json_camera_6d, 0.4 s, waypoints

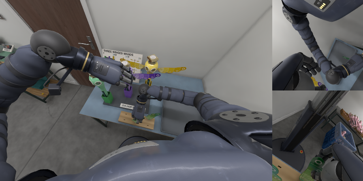R 25 192 630, -7 57 82, -23 79 -57, 10, tips 16 35 125, 24 61 125, 6 59 126, -10 40 66, -22 39 60. L -60 -33 375, 29 13 95, -89 -33 31, 33, tips 15 -23 124, 21 -71 125, 4 -70 125, -12 -71 121, -28 -74 109. Base. Head -16 57. Camera 810, 0 -54 -84
{"right": {"position": [0.025, 0.192, 0.630], "rotation": [0.971, 0.224, -0.079, -0.228, 0.789, -0.571], "gripper": 0.010, "thumb": [0.016, 0.035, 0.125], "index": [0.024, 0.061, 0.125], "middle": [0.006, 0.059, 0.126], "ring": [-0.010, 0.040, 0.066], "little": [-0.022, 0.039, 0.060]}, "left": {"position": [-0.060, -0.033, 0.375], "rotation": [-0.349, 0.937, -0.019, -0.893, -0.326, 0.311], "gripper": 0.033, "thumb": [0.015, -0.023, 0.124], "index": [0.021, -0.071, 0.125], "middle": [0.004, -0.070, 0.125], "ring": [-0.012, -0.071, 0.121], "little": [-0.028, -0.074, 0.109]}, "base": [0.000, 0.000, 0.000], "head": [-0.280, 0.995]}

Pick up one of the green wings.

{"right": {"position": [0.025, 0.195, 0.633], "rotation": [0.972, 0.223, -0.079, -0.228, 0.788, -0.572], "gripper": 0.000, "thumb": [0.015, 0.043, 0.124], "index": [0.024, 0.053, 0.125], "middle": [0.006, 0.051, 0.125], "ring": [-0.010, 0.040, 0.066], "little": [-0.021, 0.039, 0.060]}, "left": {"position": [-0.060, -0.033, 0.375], "rotation": [-0.349, 0.937, -0.019, -0.893, -0.326, 0.312], "gripper": 0.033, "thumb": [0.015, -0.022, 0.124], "index": [0.021, -0.071, 0.126], "middle": [0.004, -0.070, 0.125], "ring": [-0.012, -0.071, 0.121], "little": [-0.028, -0.074, 0.109]}, "base": [0.000, 0.000, 0.000], "head": [-0.280, 0.995]}
